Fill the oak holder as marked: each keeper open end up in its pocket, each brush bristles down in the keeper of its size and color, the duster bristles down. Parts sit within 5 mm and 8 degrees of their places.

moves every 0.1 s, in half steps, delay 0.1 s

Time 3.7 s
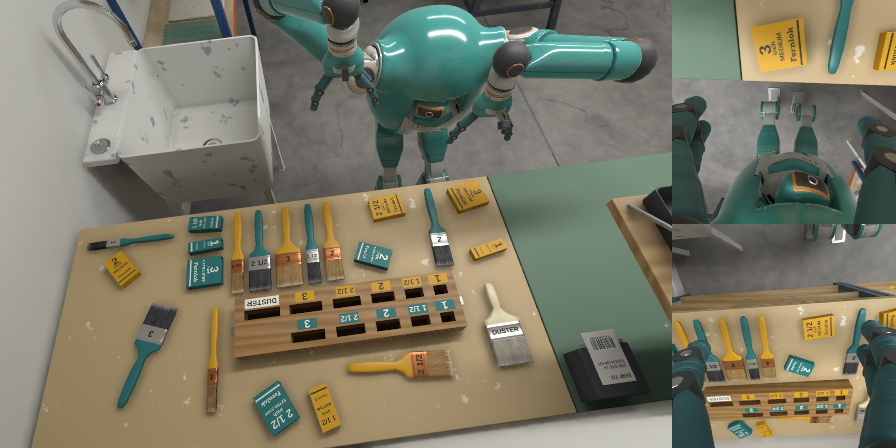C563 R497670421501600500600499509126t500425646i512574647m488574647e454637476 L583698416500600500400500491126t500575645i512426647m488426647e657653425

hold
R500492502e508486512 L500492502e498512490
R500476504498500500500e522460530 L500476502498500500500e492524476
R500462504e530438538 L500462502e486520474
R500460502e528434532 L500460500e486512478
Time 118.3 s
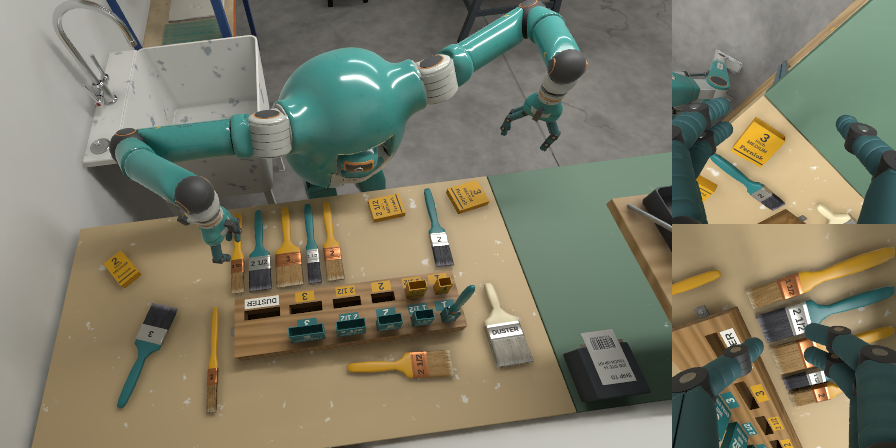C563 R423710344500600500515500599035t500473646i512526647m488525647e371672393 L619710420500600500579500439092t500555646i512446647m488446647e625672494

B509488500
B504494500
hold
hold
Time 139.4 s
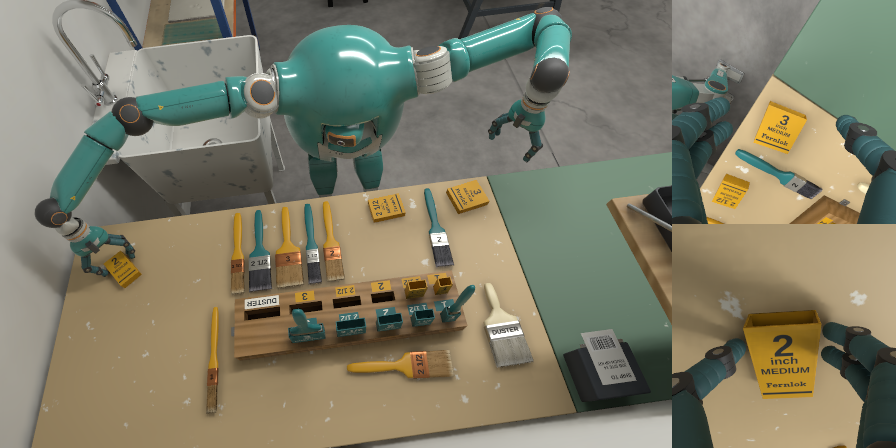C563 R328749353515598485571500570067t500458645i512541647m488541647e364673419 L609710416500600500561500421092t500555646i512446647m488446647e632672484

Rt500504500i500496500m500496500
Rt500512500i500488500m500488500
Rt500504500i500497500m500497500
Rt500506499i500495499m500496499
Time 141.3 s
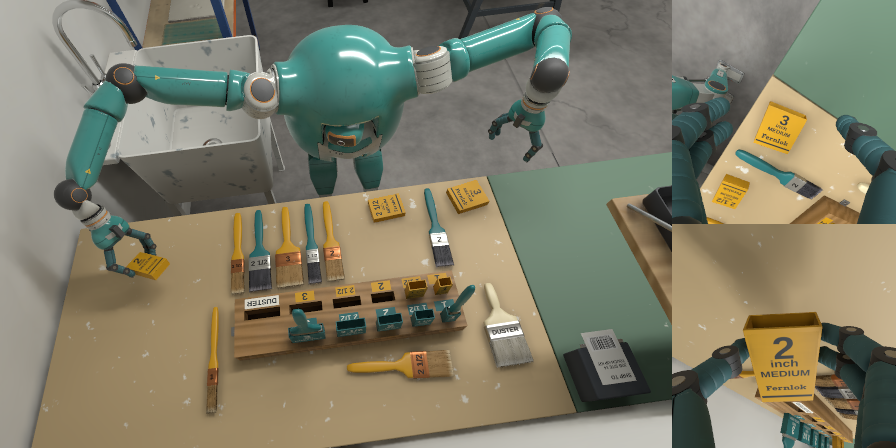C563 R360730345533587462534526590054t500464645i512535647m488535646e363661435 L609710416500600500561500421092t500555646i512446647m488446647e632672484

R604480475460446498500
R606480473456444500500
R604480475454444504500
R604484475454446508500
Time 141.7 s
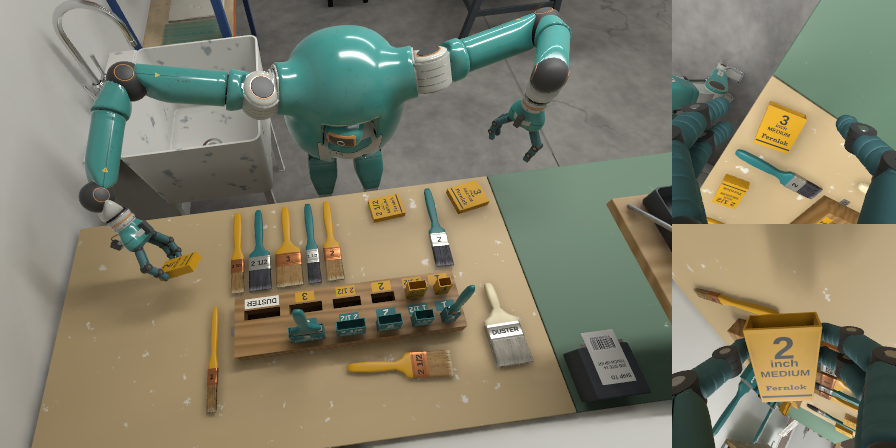C563 R384724339551573454499554584054t500464645i512535647m488535646e363661437 L609710416500600500561500421092t500555646i512446647m488446647e632672484

R606484475452450508500
R608484477450452508500
R610484477448456510500
R610484477448462510500
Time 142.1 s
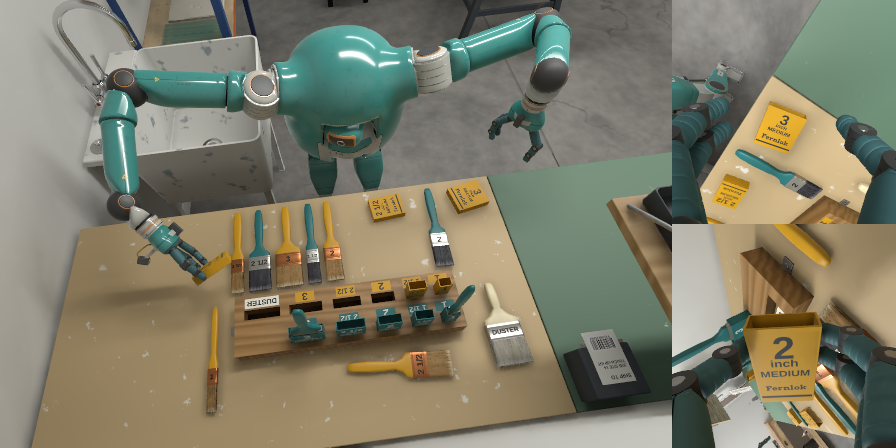C563 R408720334565559453467578553054t500464645i512535647m488535646e363663432 L609710416500600500561500421092t500555646i512446647m488446647e632672484

R614484477450466510500
R614484479450472512500
R616484481448478512500
R618486483448482514500
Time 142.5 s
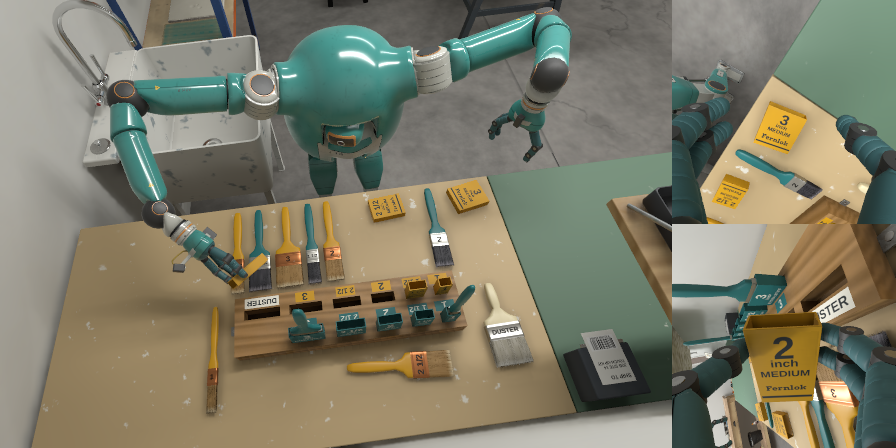C563 R432717329573547450451587511054t500464645i512535647m488535646e364665424 L609710416500600500561500421092t500555646i512446647m488446647e632672484

R616488483450490516500
R618488485450496518500
R616486485452500520500e534508428
R616486487452506522500e546502418
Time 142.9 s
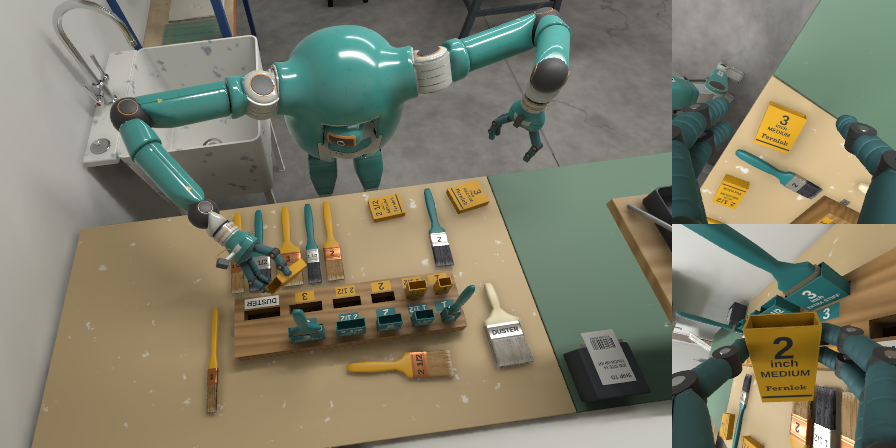C563 R457714325572536441441577475054t500464645i512535647m488535646e368669413 L609710416500600500561500421092t500555646i512446647m488446647e632672484

R610492491456512528500
R608490493456516532500
R604494493460520536500
R602498493464524540500
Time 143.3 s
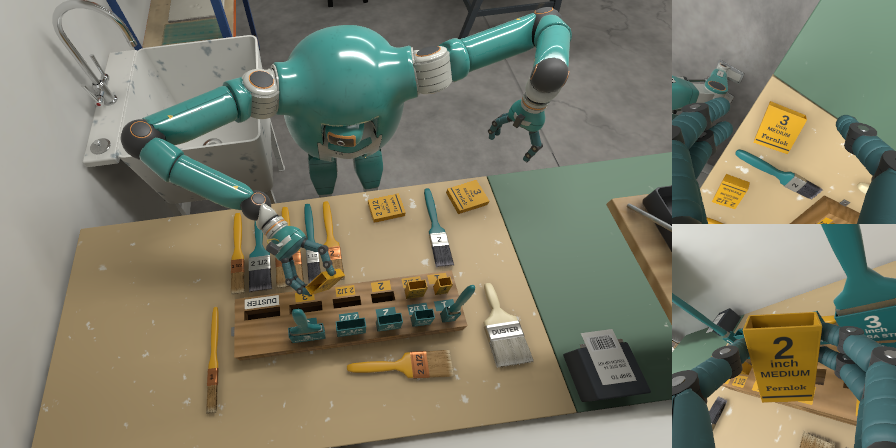C563 R479712323563528428428555458054t500464645i512535647m488535646e382668393 L609710416500600500561500421092t500555646i512446647m488446647e632672484

R602500495472528544500
R604504497482534542500
R600512499494538534500
R588520499504538524500
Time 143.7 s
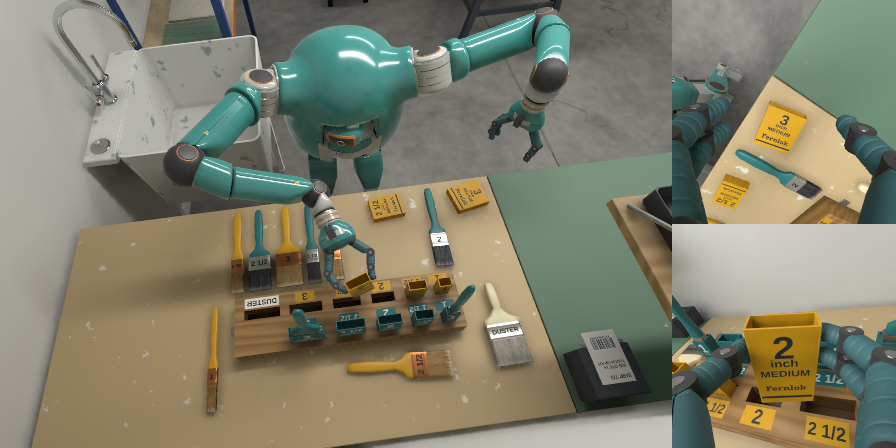C563 R503712322536526411407516467054t500464645i512535647m488535646e415665372 L609710416500600500561500421092t500555646i512446647m488446647e632672484

R564528500508530512500
R538530498506518502500
R514522496504508500500
R504508498
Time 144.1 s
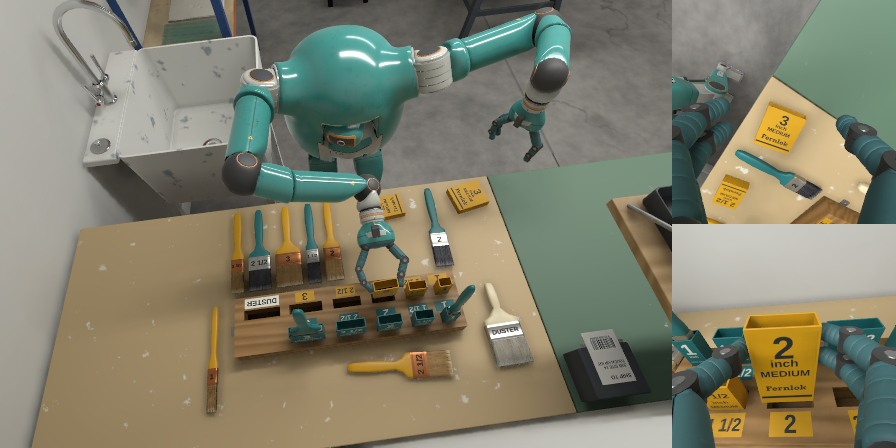C563 R517718322513532406401505488054t500464645i512535647m488535646e442667367 L609710416500600500561500421092t500555646i512446647m488446647e632672484

hold
hold
R496510500498502498500
R494518498496504498500
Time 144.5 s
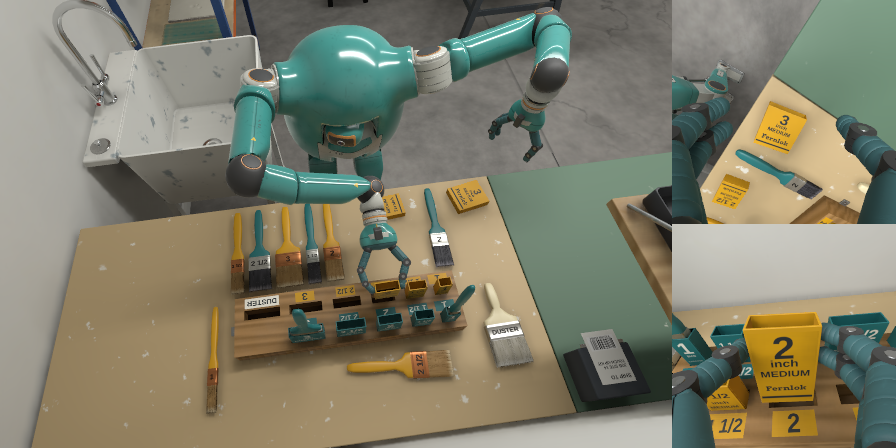C563 R517719322512533406401505489054t500464645i512535647m488535646e443668367 L609710416500600500561500421092t500555646i512446647m488446647e632672484

R496520498
R498514500
R498510500
R498508498
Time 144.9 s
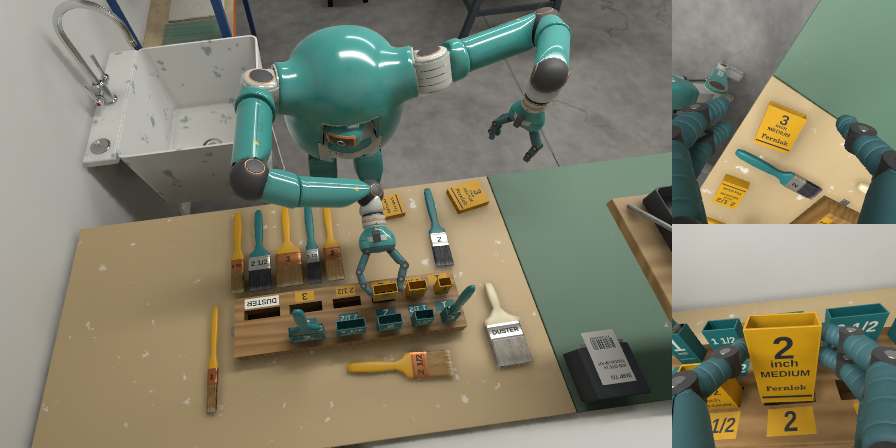C563 R517723321511531406401506491054t500464645i512535647m488535646e444671367 L609710416500600500561500421092t500555646i512446647m488446647e632672484

R496506496
R496504494
R496504496498500500500
R498506500496500500500
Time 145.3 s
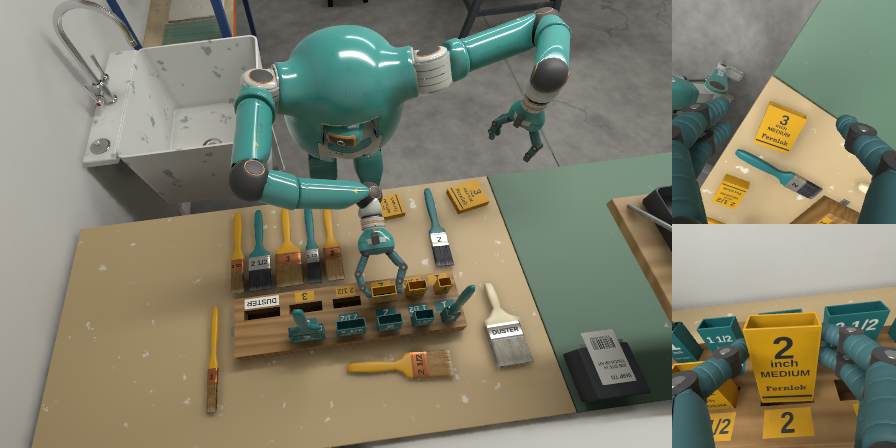C563 R516724320511531406401506491054t500464645i512535647m488535646e444672367 L609710416500600500561500421092t500555646i512446647m488446647e632672484

R502510506492500502500
R504514510488500504500
R506520512486500504500
R506526512486500504500
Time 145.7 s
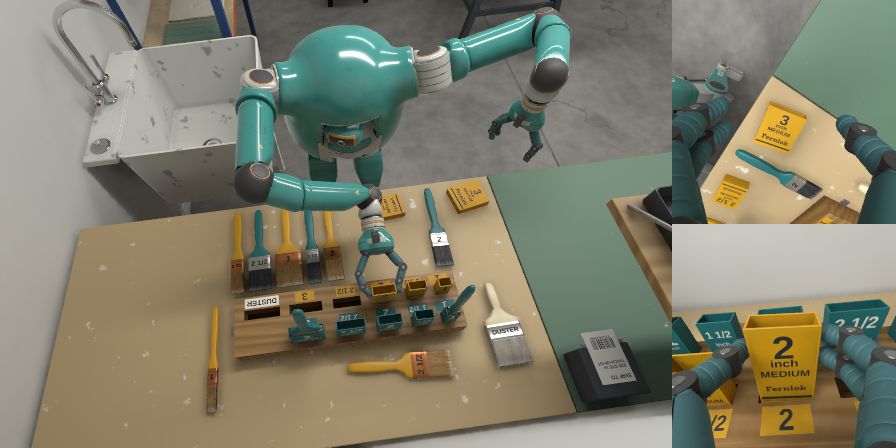C563 R516726322510526404401504490054t500464645i512535647m488535646e446674367 L609710416500600500561500421092t500555646i512446647m488446647e632672484

R504528510490500504500
R502526506494500502500
R502522504
R500516500
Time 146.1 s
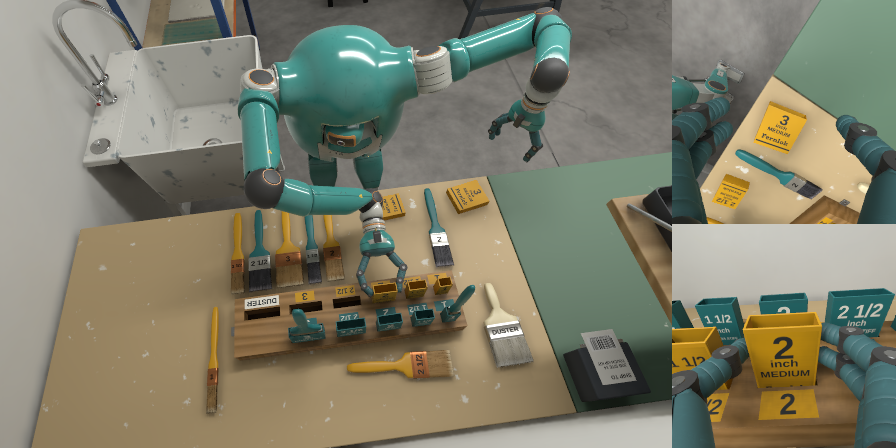C563 R517731323510519402401501490054t500464645i512535647m488535646e450679367 L609710416500600500561500421092t500555646i512446647m488446647e632672484

R500508500
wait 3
Rt500503500i500498500m500498500
Rt500499500i500500501m500499500
Rt500498500i500502500m500502500
